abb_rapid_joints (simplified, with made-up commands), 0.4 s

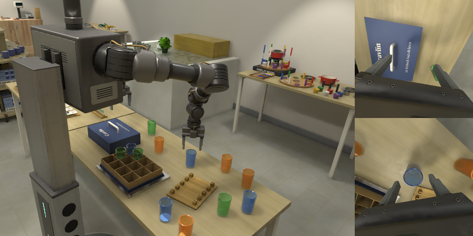R joints 80 30 -121 90 -54 -8 -69, 496 -260 916, 0 0 -100, 63 -78 -1, 76. L joints 90 37 -123 108 -59 -9 -122, 460 282 995, 0 0 -100, 98 -18 0, 110. Torso joints 934. Base. Camera -519 -1025 1654, 69 59 -41, 67 -74 4
T_ROB_R: MoveAbsJ [79.7,29.5,-121.1,89.5,-53.6,-8.4,-69.0], v10, fine, tool0;
T_ROB_R: g_MoveTo 75.5;
T_ROB_L: MoveAbsJ [90.4,37.0,-122.8,108.2,-58.5,-9.4,-121.8], v10, fine, tool0;
T_ROB_L: g_MoveTo 110.0;
Set_torso [933.7];
Set_base [0.0,0.0,0.0];

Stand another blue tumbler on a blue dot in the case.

T_ROB_R: MoveAbsJ [78.1,28.9,-121.4,87.4,-52.4,-8.7,-70.2], v30, fine, tool0;
T_ROB_L: MoveAbsJ [90.4,37.0,-122.8,108.1,-58.5,-9.4,-121.8], v10, fine, tool0;
Set_base [-0.1,0.0,0.0];
